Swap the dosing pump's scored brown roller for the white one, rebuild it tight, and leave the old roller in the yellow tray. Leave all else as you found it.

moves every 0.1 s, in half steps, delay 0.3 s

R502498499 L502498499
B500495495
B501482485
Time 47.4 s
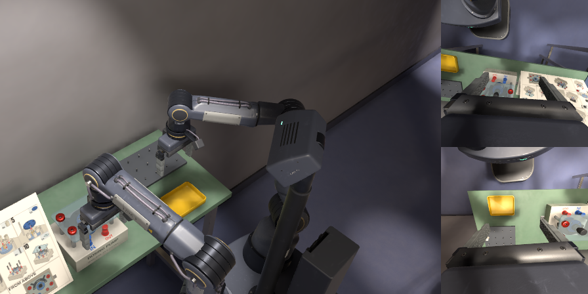C545 R504810537500600500434500424110e582756540 L464800462500600500435500424110e528757419

B501468473
B501460467
B501464470
R501500496 B501478481
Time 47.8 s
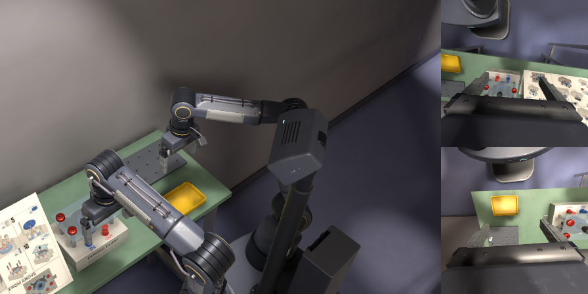C545 R511810545501600500431501427110e590756546 L468800472500600500431500427110e530757427

hold
hold
hold
hold
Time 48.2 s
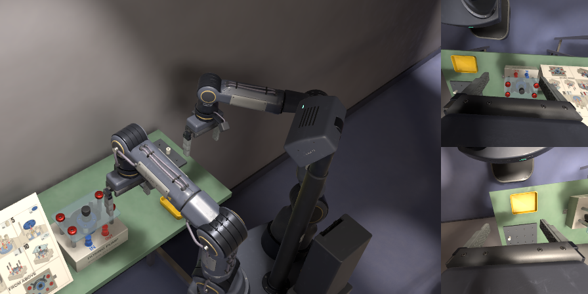C545 R523810558500600500427500432110e601756553 L476799488500600499427499432110e534757438

hold
hold
hold
R515498514 L496510512500536500460
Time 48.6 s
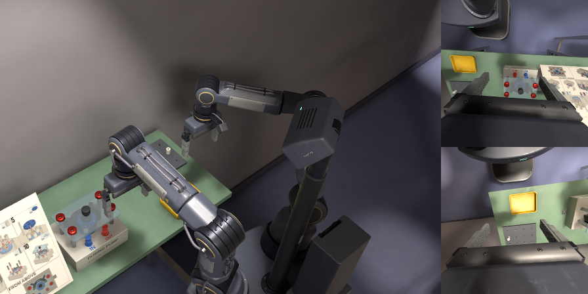C545 R523810557500600500427500432110e601756553 L475800487500600500427500432110e534757438

R532498531 L489520525500574500460
R553500556 L486526534501596502460
R570500573 L483530537501606502500
R580498585 L484530539500610500500
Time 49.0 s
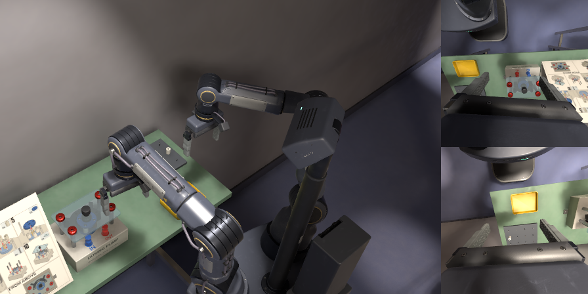C545 R526810561500600500427500432110e603756553 L473802490500600500411500454110e531758439

R583498588 L484530539500612500460
R584500590 L481530538503612501460
R585498589 L481532538503612501468
R579498583 L483532537501612502500
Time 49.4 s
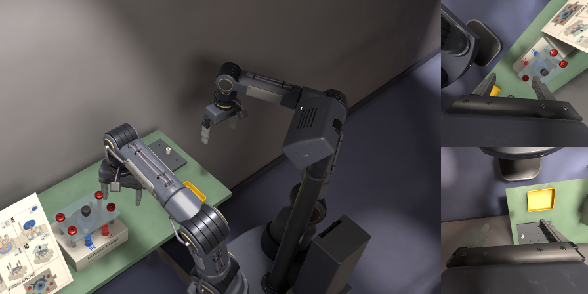C545 R541810578500600500427500432110e616756556 L469809498500600499406501534070e523758442

R570500575 L483530537501610502500
R554500558 L481530538500612500500
R535498535 L481530536500610500500
R518498515 L484528533501600502500
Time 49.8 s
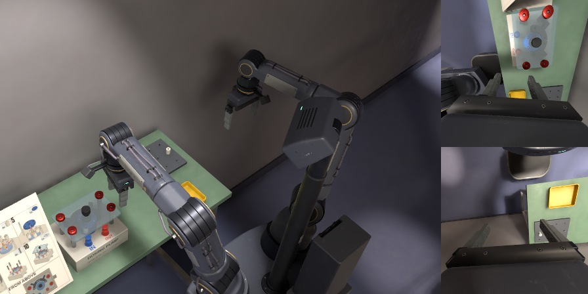C545 R558810597500600500427500432110e625757556 L465816507500600500464500593045e516758447

L489520525503576501500
R502498499 L496510512502544499500
L499504503
L502500499501502502500
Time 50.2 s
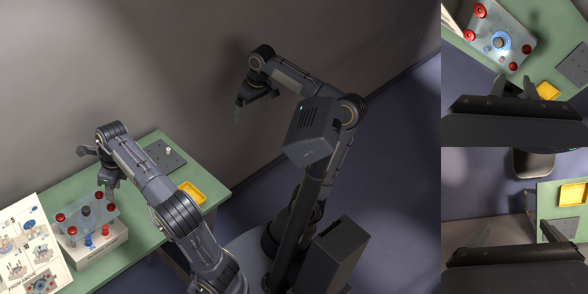C545 R563810602500600500427500432110e626757556 L461822514500600500535500594038e509760452

hold
hold
hold
R501498497
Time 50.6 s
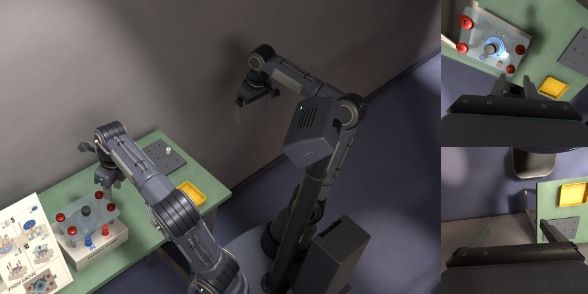C545 R563810602500600500427500432110e626757556 L461823515500600500541500591038e508760452

R503498497 L503496497
hold
L502498499
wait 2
L499516492500498500500
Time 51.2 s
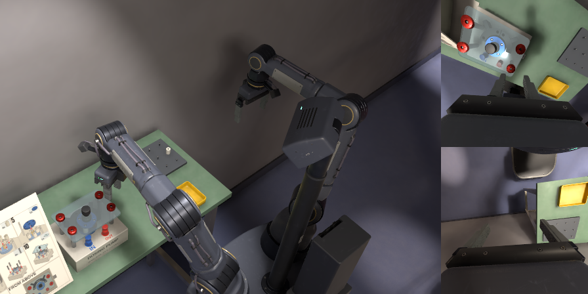C545 R563810602500600500427500432110e627757556 L461823515500600500541500591038e509760452

L495536487
L495552487500496500500
L497558491500496500500
L498552494
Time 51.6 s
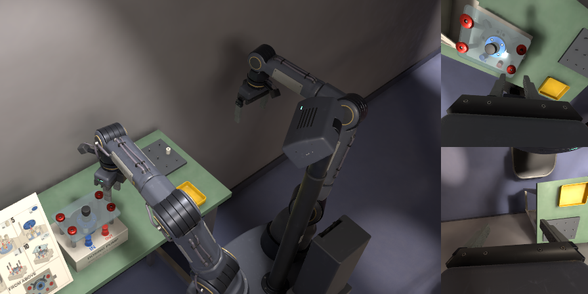C545 R563810602500600500427500432110e627757556 L461827514500600500540500591038e509760452

L501538497
L501520497
hold
hold
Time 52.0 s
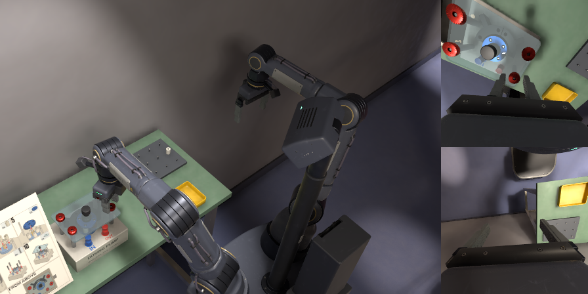C545 R563810602500600500427500432110e627757556 L460837513500600500539500592038e507760452

L502498499500500500462
hold
hold
hold
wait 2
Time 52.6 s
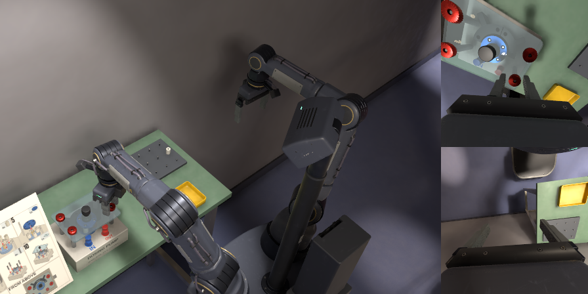C545 R563810602500600500427500432110e627757556 L460839512500600500539500592034e507761452

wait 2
L502498499500450500500
L502498499500402500500
L502498499500386500500
L502498499500384500500
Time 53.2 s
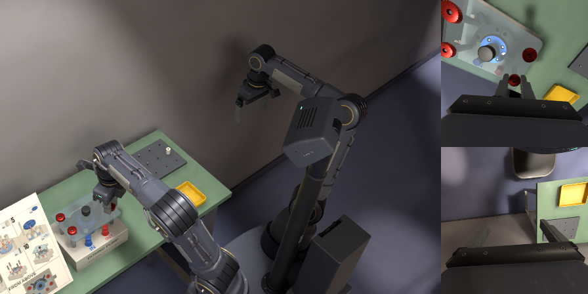C545 R563810602500600500427500432110e627757556 L460839513500600500534500594025e507761453

L502498499499386498500
L502498499499382498500
L503498501500384500500
L501498502500386500500
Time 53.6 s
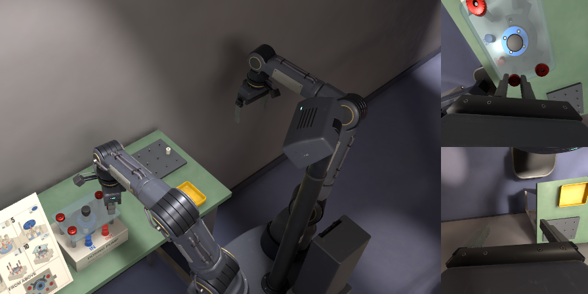C545 R563810602500600500427500432110e626757556 L460839512500600500451500587025e508760453

L501498502500384500500
L501498502500384500500
L501498502500382500500
L499498503500384500500
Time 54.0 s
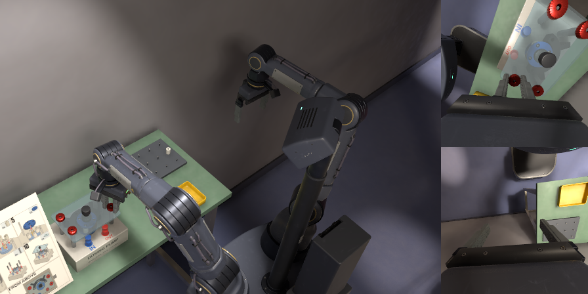C545 R563810602500600500427500432110e626757556 L460839512500600500402500519025e508760454

L499498503500386500500
L498498501500384500500
L498498501500386500500
L496498501501382502500
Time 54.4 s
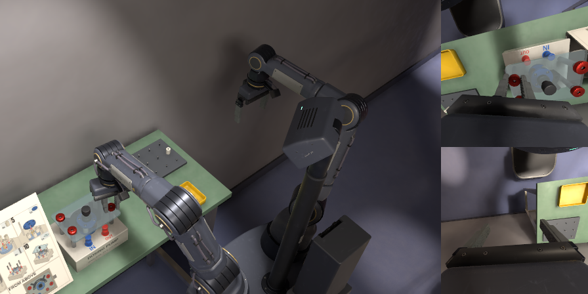C545 R563810602500600500427500432110e626757556 L460838512500600499424500435025e509759454

L496498501501384502500
L496498499501384502500
L496498499501384502500
L497498499500384500500
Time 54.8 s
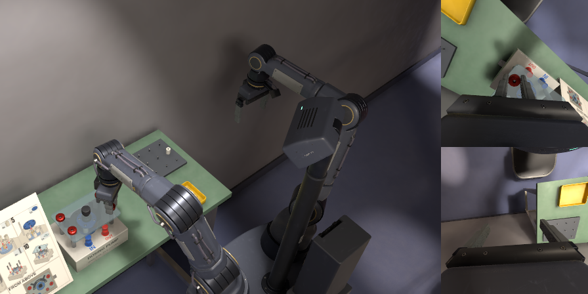C545 R563810602500600500427500432110e626757556 L460838512501600500501500400025e509759455

L497498499498382501500
L497498497498382501500
L497498497498386501500
L499498496500392500500
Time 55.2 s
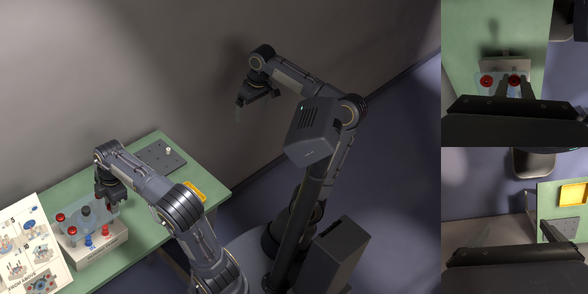C545 R563810602500600500427500432110e626757556 L460838513501600500577500437025e510759456

L499498496500432500500
R501498497 L499498496500476500500
hold
hold
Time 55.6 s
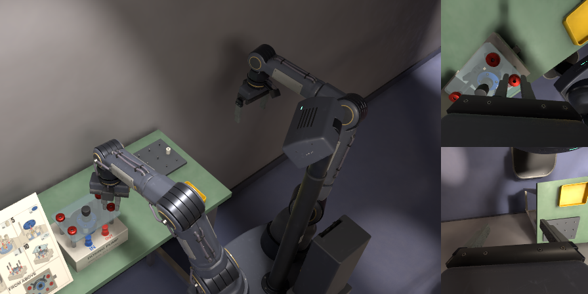C545 R563810602500600500427500432110e626757556 L460838513500600500599500512025e511759456

L499498496500500500510
L499498496500500500507
hold
hold
L502498499500510500500
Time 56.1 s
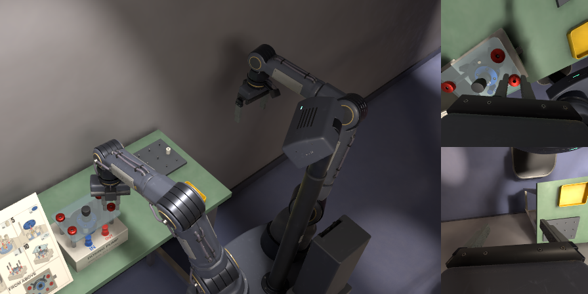C545 R563810602500600500427500432110e627757556 L460838513500600500599500517025e511759456

L502498499500550500500
L502500499500592500500
L502500499500612500500
L502498499500616500500
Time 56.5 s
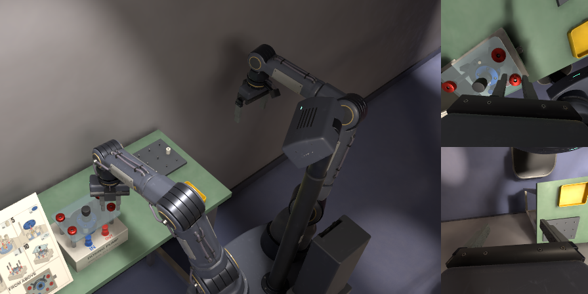C545 R563810602500600500427500432110e626757556 L460838513500600500600500509032e510759456

L501498497501614502500
L501498497501616502500
L502498499500618500500
L502500499500616500500
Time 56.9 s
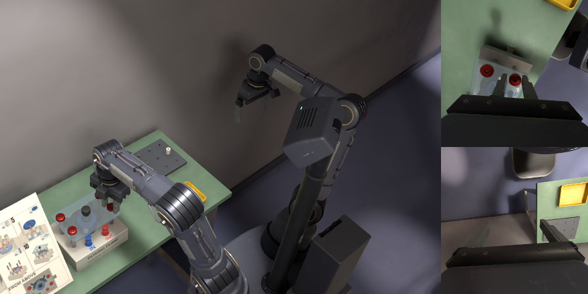C545 R563810602500600500427500432110e626757556 L460838513500600500574500433032e510759456

L502500499500614500500
L501498497500614500500
L502498499500616500500e491504492
L501498497500614500500
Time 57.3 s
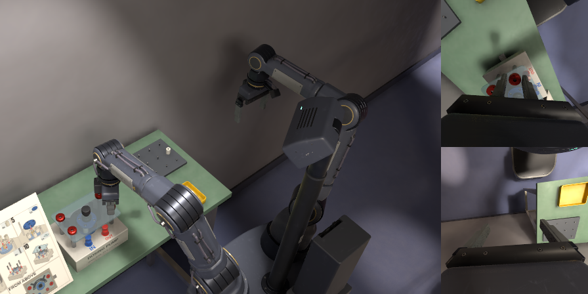C545 R563810602500600500427500432110e626757556 L460838513500600500495500400032e509759455

L501498497500616500500
L502498499500614500500
L502500499500614500500
L502500499500618500500
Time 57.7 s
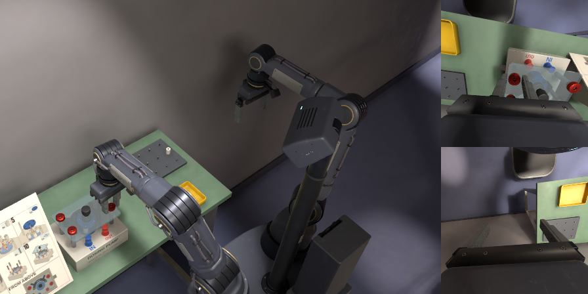C545 R563810602500600500427500432110e627757556 L460838512500600500420500441032e508760454

L502498499500616500500
L501498497500618500500
L501498497503616501500
L502498499503616501500
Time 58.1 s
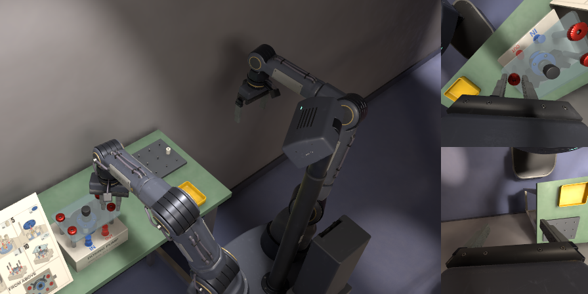C545 R563810602500600500427500432110e627757556 L460838513500600500403500524032e507760453

L502498499500614500500
L502500499500618500500
L500500500500616500500
L501498497501606502468
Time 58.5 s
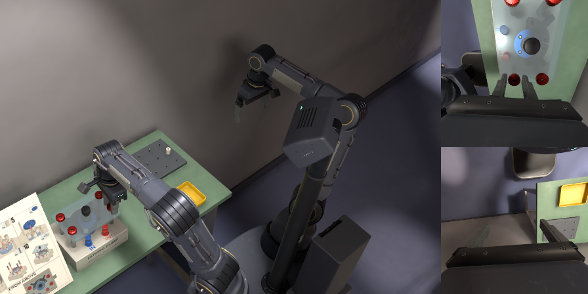C545 R563810602500600500427500432110e627757556 L460838513500600500456500590032e507760453

L501498497501566502500
L502498499500524500500
hold
hold
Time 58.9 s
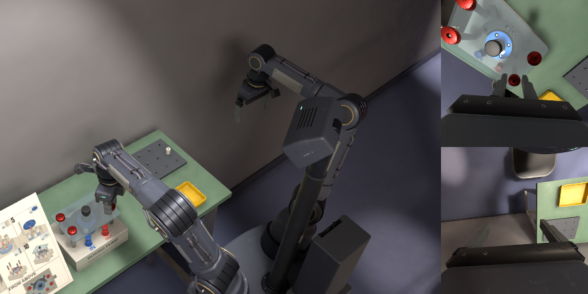C545 R563810602500600500427500432110e627757556 L460838512500600500534500594032e507761452

hold
L502500499500492500500
L502500499500450500500
L502500499500406500500
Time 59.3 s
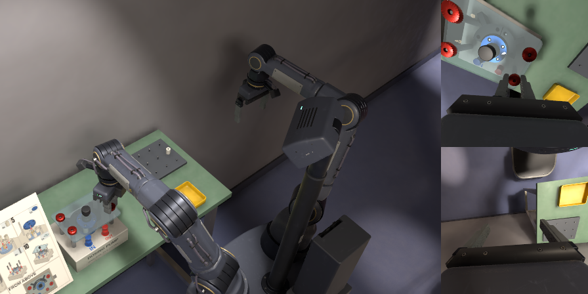C545 R563810602500600500427500432110e626757556 L460838513500600500539500592025e506761452

L502498499500390500500
L502498499500384500500
L502500499500384500500
L500500500500384500500
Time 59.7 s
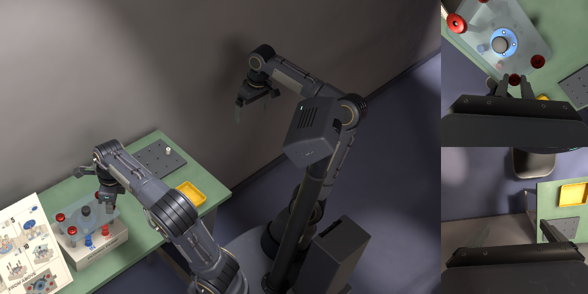C545 R563810602500600500427500432110e626757556 L460838512500600500482500598025e507760453

L500500500500382500500
L500500500500384500500
L500498500500384500500
L500498500500384500500
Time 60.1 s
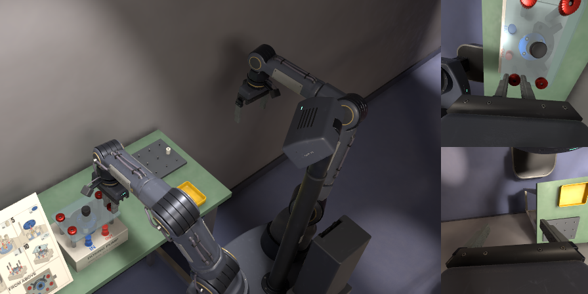C545 R563810602500600500427500432110e626757556 L460838512500600500413500549025e508760453

L500498500500384500500
L498498501500384500500
L498498501500384500500
L498500501500386500500
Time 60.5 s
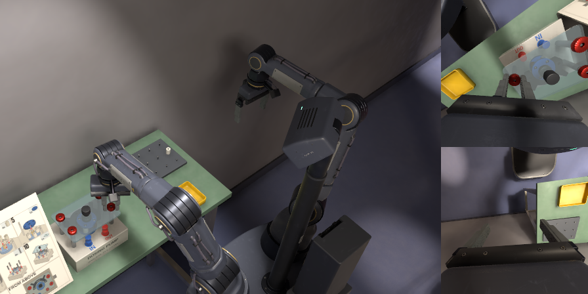C545 R563810602500600500427500432110e626757556 L460838512500600500407500464025e509760454

L498500501500386500500
L498500501500386500500
L498498501500384500500
L497498499500382500500
